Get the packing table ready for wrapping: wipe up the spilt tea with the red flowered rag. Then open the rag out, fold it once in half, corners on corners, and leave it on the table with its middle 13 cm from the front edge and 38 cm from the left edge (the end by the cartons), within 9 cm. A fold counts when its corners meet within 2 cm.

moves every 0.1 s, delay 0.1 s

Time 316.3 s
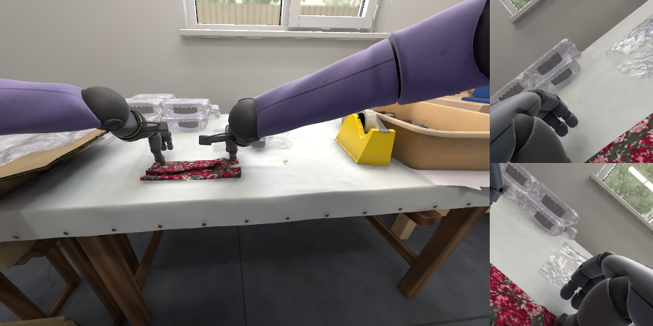C528 R492552366493593537491463592017t517524606i526557606m507557606e555492288 L443552362506597525513524404049t517492606i526427606m507427606e404501265 E494527

Lt499501500
hold
Rt501498500
L500500499
Lt500502500
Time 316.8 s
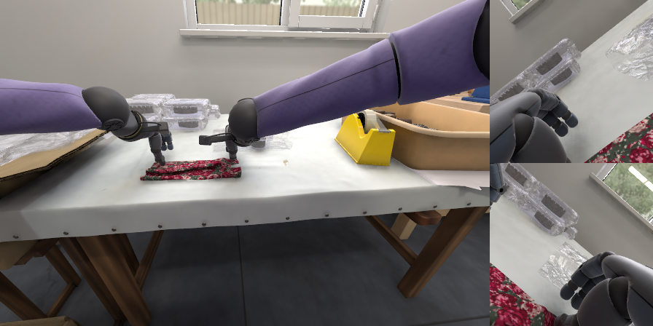C528 R492552366493593536491463592017t517524605i526557606m507557606e555492288 L443552362506597525513524404049t517492606i526427606m507427606e404501265 E494527

hold
hold
hold
L500500499
R501499498 L498500500
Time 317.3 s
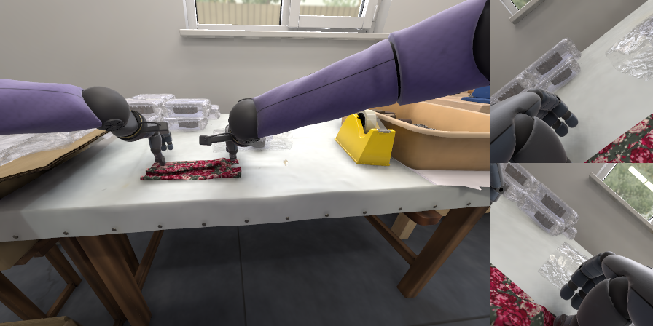C528 R492552366493593537491463592018t517524605i526557606m507557606e555492288 L443552362506597525513524404049t517492606i526427606m507427606e404501265 E494527

L497499501
R502499498 L495499501
R503499498t500498501 L495500502t498500500
R503499497t499497501 L494500502
R503499497 L494500502
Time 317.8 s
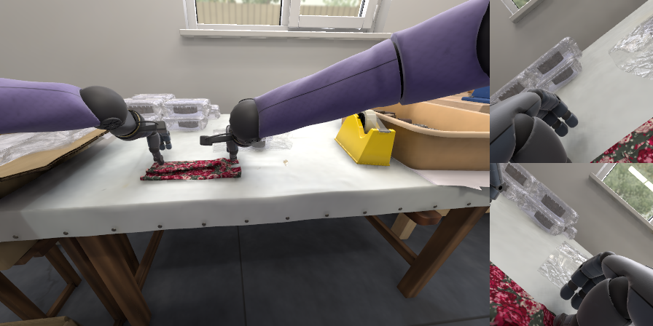C528 R493552366493593537491463592017t518524605i526557606m507557606e557492288 L441552363507597525513523404051t518494606i526427606m507427606e404501266 E494527

R503499498 L494500502t497499500
R503499498 L494500501
Rt498496500 L495500501t497498500
Lt497498500
R501499499
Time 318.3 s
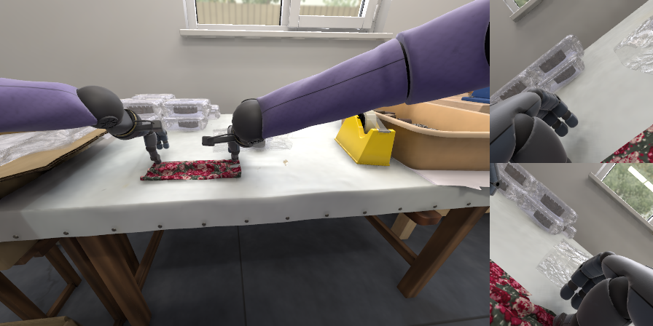C528 R494552365493593537491463592018t518524605i526557606m507557606e558492288 L439552365507597524513523404051t518494606i526427606m507427606e404501266 E494527

Rt498497501 L499500499t497497500
hold
Rt498497501
hold
Rt498497500
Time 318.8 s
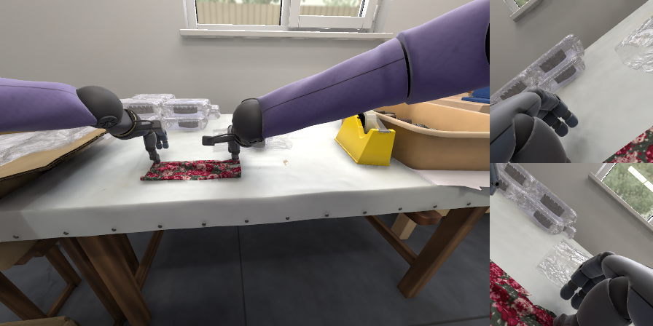C528 R494552365493593537491463592018t517523606i526557606m507557606e558491288 L439552365507597524513523404050t516493606i526427606m507427606e404501266 E494527

hold
R501498499 L499498499
R501496499t498497500 L499496499
R501493499t498498500 L500493499
R501490498 L501490498t501500500
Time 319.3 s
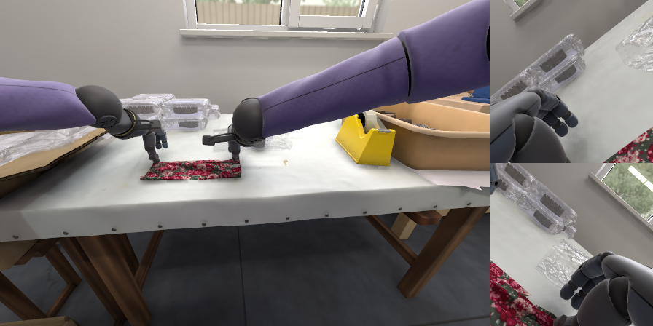C528 R494552365493593536491463593020t516521606i526557606m507557606e559491288 L438551365506597524513523404048t515492606i526427606m507427606e403500266 E494527

R503488497499498500500t501502500 L500488496500500498500t502501500
R505487495498496501500 L500487492498501496500
R509486491495493501500 L500486486496501494500
R513485488492490501500t501501500 L500485481494501491500
R515485486491488501500e527478502 L499486478493501488500e482492492
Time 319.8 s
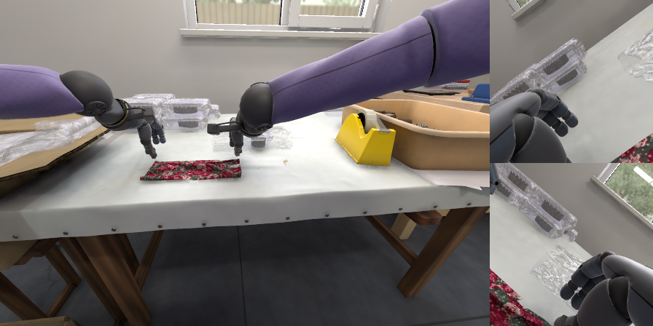C528 R497546362490595530484468593018t516523606i526557606m507557607e568485290 L439545360513597521514519403049t516492606i526427606m507427606e397498263 E494527

R516485485490487501500 L499486477492501488500
R515485485490487501500 L499486477492501488500
R514486486491488501500 L500487479493502489500
R510490489493491501500 L500491484495501492500
R507494493495495501500 L500494490497501495500
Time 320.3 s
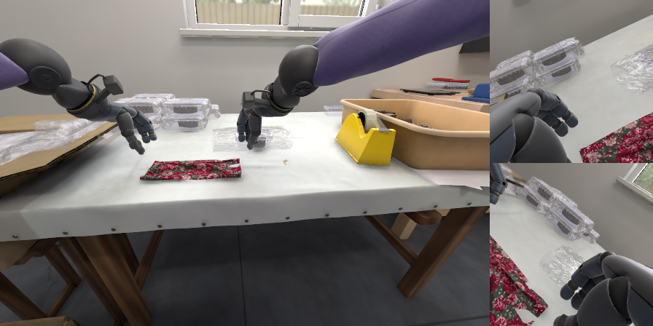C528 R504539355483598511463484592018t517523606i526557607m507557607e580473289 L439538349534594507514502401049t517492606i526427606m507427606e387494257 E494527

R503497496 L500496495
R502498498500499500500
hold
hold
R502498497t500494500i500506500m500506500 L500498497501498501500t500506500i500494500m500494500
